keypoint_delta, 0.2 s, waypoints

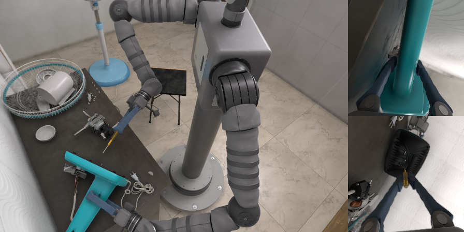R -179 774 521, -50 22 -84, 42 -78 -46, 13. L -240 859 269, -87 -4 49, -11 -95 -28, 55. Camera 1675, 5 79 61, 100 -7 0

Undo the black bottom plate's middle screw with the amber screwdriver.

R499486517486496513465512526 L500500500498484496502516505
